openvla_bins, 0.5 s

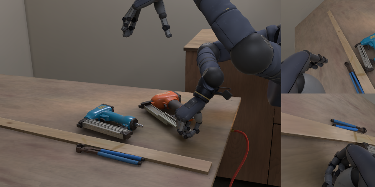R 165 151 1381, 3 93 36, -89 19 -42, 0, tips 18 39 106, 19 50 108, 7 44 68, -10 41 61, -21 40 55. L 22 -174 1151, 3 94 35, 94 10 -32, 96, tips 15 12 123, 21 -106 124, 4 -106 125, -13 -107 122, -28 -104 102. Camera 655, -3 -94 -35

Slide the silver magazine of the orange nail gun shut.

96 106 187 128 128 128 0 128 128 128 129 129 128 128 128 128 128 128 128 128 128 128 128 128 128 128 128 128 255 128 128 128 128 128 128 128 128 128 128 128 128 128 128 128
